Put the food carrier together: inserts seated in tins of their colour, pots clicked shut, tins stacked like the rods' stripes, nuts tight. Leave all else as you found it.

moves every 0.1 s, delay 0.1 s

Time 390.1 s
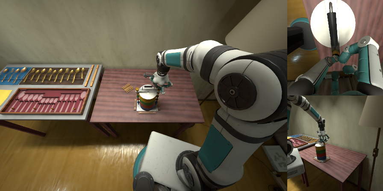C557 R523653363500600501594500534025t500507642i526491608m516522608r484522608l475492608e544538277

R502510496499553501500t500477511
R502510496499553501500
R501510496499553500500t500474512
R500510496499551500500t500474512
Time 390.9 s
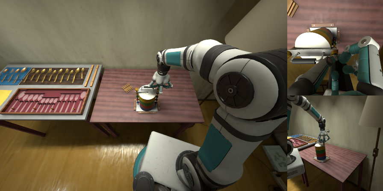C557 R524653363500600500550500414024t500505644i526492608m516522608r484522608l475492608e543538278

R498512497
Rt500471512
R498511497499501501500t500471512
R498508497t500470513
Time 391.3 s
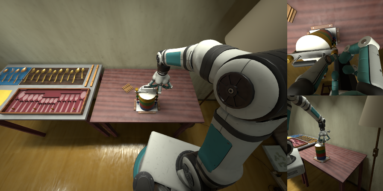C557 R524653363501600501548500413023t500504643i526492608m516522608r484522608l475492608e543538278

R498504498t500472512
R497495498t500472512
R497488499t500473510
R499481500t500477506
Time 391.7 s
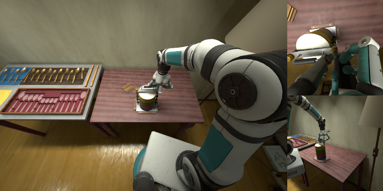C557 R523651362500600500548500412031t500484654i526492608m516522608r484522608l475492608e544537276

R501477499t500511496
R502482498t500518494
R501489498t500519494
Rt500512495
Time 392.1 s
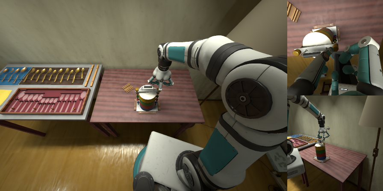C557 R524643362500600500548500412028t500488652i526492608m516522608r484522608l475492608e545536272

Rt500510496
R501499499
hold
hold
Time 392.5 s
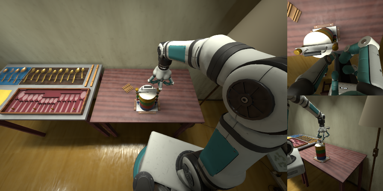C557 R524642362500600500548500412021t500499647i526492608m516522608r484522608l475492608e545536272

hold
hold
hold
hold
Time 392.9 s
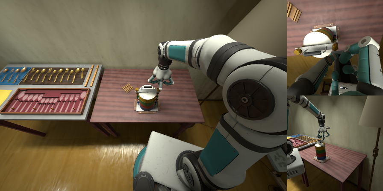C557 R524642362500600500548500412020t500500647i526492608m516522608r484522608l475492608e545536272

hold
hold
hold
Rt500499500m500500501
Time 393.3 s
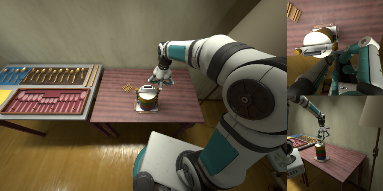C557 R524642362500600500548500412020t500500647i526492608m516522608r484522608l475492608e545536272

Rt500487505i503499511m502503511r498503511l496499511
Rt500457510i519494531m512516531r489516531l480494531
Rt500434506i544486538m527537538r473537538l456485538
Rt500427495i553482526m533545526r467545526l447482526
Ri538487509m524533509r476532509l461487509
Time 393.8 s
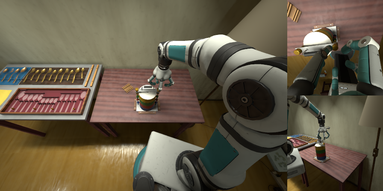C557 R524642362500600500548500412093t500449657i554483645m533545644r467546645l447483644e545536272

Rt500473492i522493499m514519499r487518499l478493499
hold
hold
R501499499500495500500t500502499i499500500m499498500r501499500l502501500
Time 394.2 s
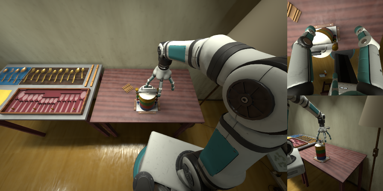C557 R524642362500600500548500412158t500410647i585473647m553573647r448572647l415472647e545536272

R501498499500490500500t500506499i494502500m496495500r503495500l506502500
R501499499500486500500t500509500i491503500m494492500r505493500l509503500
R500500499500483500500t500510500i490503500m494492500r506492500l509503500
R500500499500482500500t500510500i490503500m494492500r506492500l510503500
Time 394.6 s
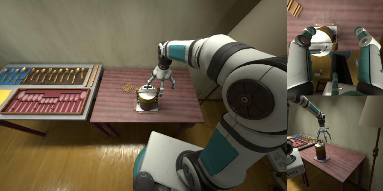C557 R524642362500600500562500422148t500418647i578475647m548566647r452566647l423475647e545536272

R501499498500482500500i490503500m494492500r506492500l510503500
R501499498500482500500t500505500i491503500m494491500r506492500l510503500
R501499499501481500500t500505500i491503500m494491500r506492500l510504500
R500499499501481500500t500506500i490503500m494491500r506492500l510504500
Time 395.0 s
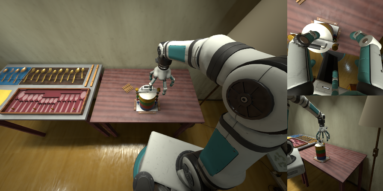C557 R524642362500600500582500442125t500427647i567479647m541556647r459556647l434478647e545536272

R500499498500482500500t500507500i490503500m493491500r506491500l511504500
R501499499500482500500t500508500i490503500m493491500r506491500l511503500
R501499499500482500500t500509500i490503500m493491500r507491500l511503500
R501499499500482500500t500509500i490503500m493491500r507491500l511503500
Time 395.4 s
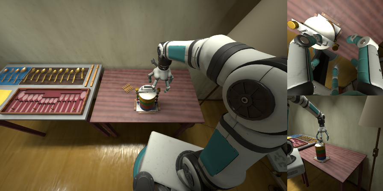C557 R524642362500600500595500468102t500436647i555482647m533545647r466546647l447483647e545536272

R501499499500482500500t500508500i489504500m493491500r507491500l511504500
R501499499500482500500t500508500i489504500m493490500r507491500l511504500
R501499498500482500500t500509500i488504500m493490500r507490500l512504500
R500499498500481500500t500510499i488504499m493490499r507490499l512504499
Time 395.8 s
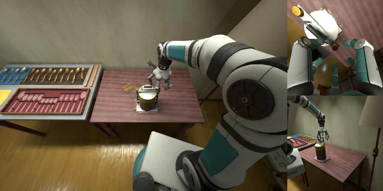C557 R524642362500600500600500496078t500446647i543486647m525535647r474536647l459487647e545536272

R500499499500481500500t500511499i488504499m493490499r507490499l512504499
R501499499500482500500t500511500i489504500m493490500r507490500l511504500
R501499499500482501500t500511500i490503500m497496500r506492500l505501500
R501499499500482501500t500511500i495501500m497496500r503496500l504501500
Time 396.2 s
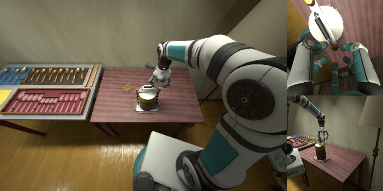C557 R524642362500600500597500525050t500460647i529491647m517523647r482525647l473491647e545536272

R501499499500482500500t500511500i496501500r502497500l503501500
R501499498500482500500t500504500i497501499r501498499l502501499
R500499498500482500500t500507497i485505494m491488494r509488494l514505494
R500499499500482500500t500501500i499500500m499499500r501499500l501500500
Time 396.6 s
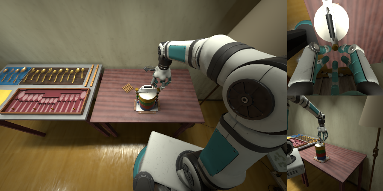C557 R524642362500600500586500551038t500470646i524492647m515521646r485520646l476492646e545536272

R501499499500481500500t500503501
R501499499500481500500l494498503
R501499499500482500500t500504499i496502498m497496498r503497498l504501498
R500499499500482500500t500502500i501500500m501501500r499501500l499500500
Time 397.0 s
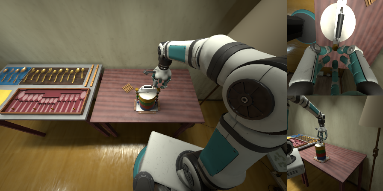C557 R524642362500600500568500574033t500473647i523492647m514519646r486519646l477493646e545536272

R501499499500482500500
R501499498500482500500
R501499498500482500500i502499501l498499501
R500499499501481500500m501501501
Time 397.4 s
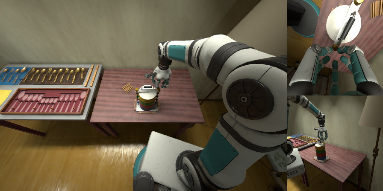C557 R524642362500600500544500590033t500475647i523493646m514520646r486519646l477493646e545536272

R500499499501481500500
R501499499500482500500
R501499499500482500500
R501499499500482500500
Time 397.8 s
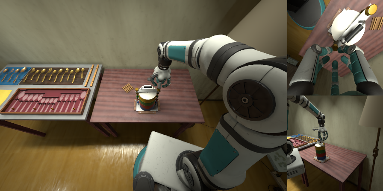C557 R524642362500600500517500599034t500475647i523492647m515520647r486520646l477492646e545536272

R501499498500482500500
R501499498500482500500
R500499499500482500500
R500499499500482500500
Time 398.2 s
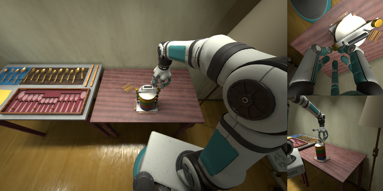C557 R524642362500600500488500599034t500475647i523492647m515520647r486520646l477492646e545536272

R501499499500482500500
R501499499500485500500
R501500499500489500500
R500503498500494500500
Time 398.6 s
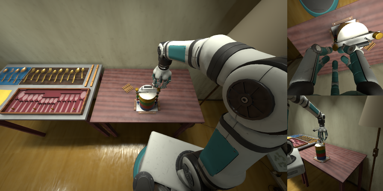C557 R524642362500600500464500593034t500475647i523492647m515520647r486520646l477492646e545536272

R500507498500498500500
R501512499
R501516499
R501517499500499500500
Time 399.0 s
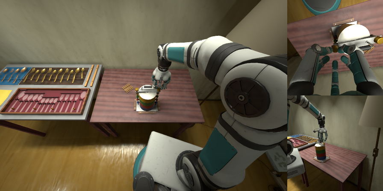C557 R524647362500600500461500592034t500475647i523492647m515520647r486520646l477492646e544537275

R501516499500497500500
R501514499500492500500
R500512499501487500500
R500508498501489500500
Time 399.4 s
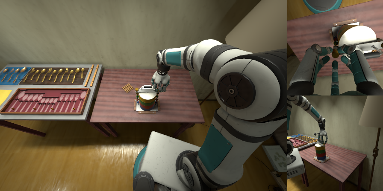C557 R524654362500600500453500588034t500475647i523492647m515520647r486520646l477492646e544538278

R501505498500492500500
R501502499
hold
hold
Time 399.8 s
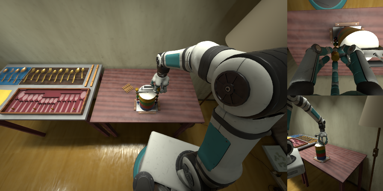C557 R524656362500600500444500583034t500475647i523492647m515520647r486520646l477492646e543539278

hold
hold
hold
hold
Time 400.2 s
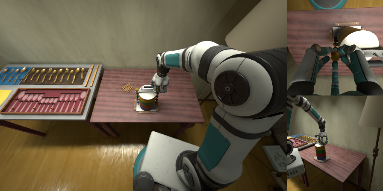C557 R524656362500600500444500583034t500475647i523492647m515520647r486520646l477492646e543539278

R501499499500496500500t500503500i497501500m498498500r501499500l502501500
R501500500500493500500t500505500i495502500m497496500r502497500l504502500
R500500499500495500500t500505500i495502500
Rt500505500i495502500m497495500r503497500l505501500
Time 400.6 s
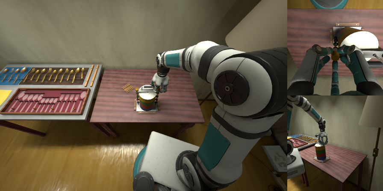C557 R524656363500600500439500579029t500479647i521493647m513519647r487518646l479493647e543539279

R501500498t500505500i499500500m497495500r503497500l505501500
R501500498500501500500t500501500m498495500r503497500l505501500
R501500499501509500500m498494500r502496500l505502500
R501500499501518500500t500499499m501498499r502496500l500500499
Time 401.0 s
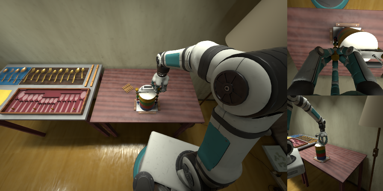C557 R523656362500600500441500581022t500481648i519493647m510516647r490515647l483494647e543539279

R501500498500521500500r503496500l500500499
R501500498500522500500t500507497i493503496m494494496r503495497l509502496
R501500498500523500500t500515493i482507490m487484489r509486489l520505489
R501500498500522500500t500520489i475509484m482478483r513478482l527507483
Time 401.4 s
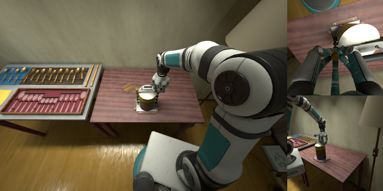C557 R524656362500600500469500595019t500481647i518493646m511514647r492514647l484495647e544539278

R500499499500522500500t500516492i480508488m485482487r510481487l522505487
R500499499500521500500t500516491i480508487m484482486r510480486l523505486
R501499499500513500500t500517491i480509487l524505485
Rt500518489i479510486m483481484r511479484l526506483
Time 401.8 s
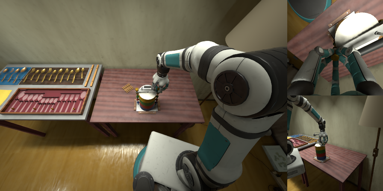C557 R524657362500600500500500600017t500482647i516493646m510512646r492514646l484496647e543539279

Rt500520488i476511484m481479482r513477482l528506481
Rt500521487i475511482m480478480r514475480l530506479
Rt500516491i481509487m485483486r510481486l523505485
R501498499t500506497i493503496m495494496r504493496l508502496
Rt500499500i501500500m501500500r500501500l499500500
R500498499500498500500
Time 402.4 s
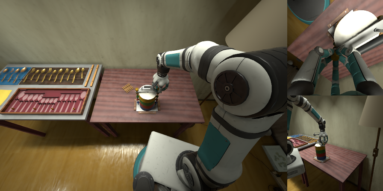C557 R524656362500600500502500600019t500481647i517493646m511513646r492515646l483496647e544539279

R500499499500494500500t500499500m500501500r499500500l499500500
R500500499500481500500i500500499r499500499
R501499498501468500500t500498499i502499499m502502499r498502499l498499499
R501499498500464500500t500494499i506498499m505506499r496506499l493498499
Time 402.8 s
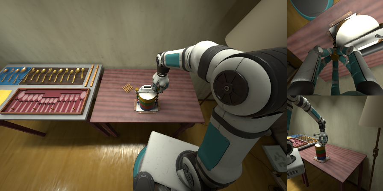C557 R524656362500600500473500596022t500479647i519493646m511515646r490515646l482495647e544539278

R501499499500466500500i507498500m506506500r496505501l493497499
R500499499500479500500t500497500i505499501m503505501r496504501l495498500
Ri501500501m501502501
hold
